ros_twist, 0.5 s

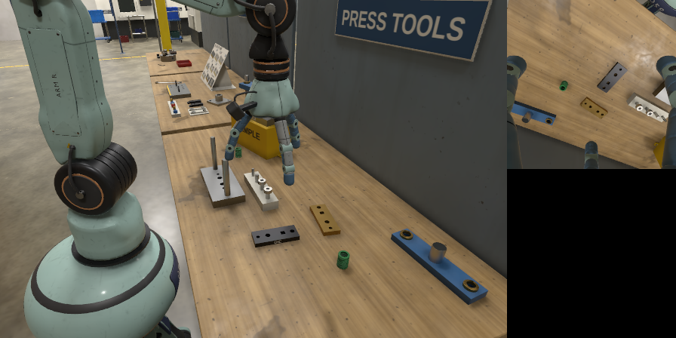R 318 -131 336, 0 0 -100, 0 100 0, 142, tips 0 -82 147, 71 41 147, -71 41 147. Base. Camera 124 -617 608, 27 83 -50, 95 -32 -2

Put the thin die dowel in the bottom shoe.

twist: {linear: {x: 0.015, y: 0.062, z: -0.031}, angular: {x: 0.03, y: 0.00, z: -0.08}}
gripper: {position: 0.122}
thumb: {thumb_x: 0.000, thumb_y: 0.026, thumb_z: 0.001}
index: {index_x: -0.023, index_y: -0.012, index_z: 0.001}
middle: {middle_x: 0.023, middle_y: -0.012, middle_z: 0.001}
cmd_vel: {linear: {x: 0.001, y: 0.000}, angular: {z: 0.000}}
